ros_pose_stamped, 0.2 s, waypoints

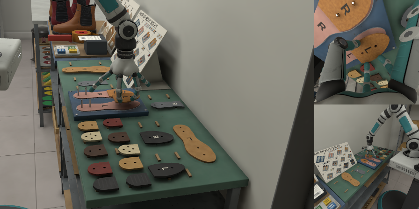R 541 56 69, 0 0 -100, 23 -97 0, 63, tips 0 -38 148, 115 -37 127, 24 32 147, -23 33 148, -112 -36 129. Base. Camera 393 -1233 641, 19 89 -42, 98 -18 8
pose: {position: {x: 0.5414, y: 0.0556, z: 0.0691}, orientation: {x: 0.994, y: 0.114, z: 0.001, w: 0.002}}
gripper: {position: 0.0634}
thumb: {thumb_x: 0.0000, thumb_y: -0.0383, thumb_z: 0.1477}
index: {index_x: 0.1149, index_y: -0.0374, index_z: 0.1271}
middle: {middle_x: 0.0243, middle_y: 0.0324, middle_z: 0.1471}
ring: {ring_x: -0.0230, ring_y: 0.0332, ring_z: 0.1481}
little: {little_x: -0.1119, little_y: -0.0364, little_z: 0.1292}
base: {forward: 0.0000, left: 0.0000, turn_left: 0.000}

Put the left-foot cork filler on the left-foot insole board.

pose: {position: {x: 0.5404, y: 0.0577, z: 0.0659}, orientation: {x: 0.994, y: 0.113, z: 0.000, w: 0.000}}
gripper: {position: 0.0490}
thumb: {thumb_x: 0.0000, thumb_y: -0.0210, thumb_z: 0.1416}
index: {index_x: 0.1152, index_y: -0.0376, index_z: 0.1269}
middle: {middle_x: 0.0157, middle_y: 0.0190, middle_z: 0.1422}
ring: {ring_x: -0.0137, ring_y: 0.0174, ring_z: 0.1426}
little: {little_x: -0.1119, little_y: -0.0365, little_z: 0.1291}
base: {forward: 0.0000, left: -0.0001, turn_left: 0.000}
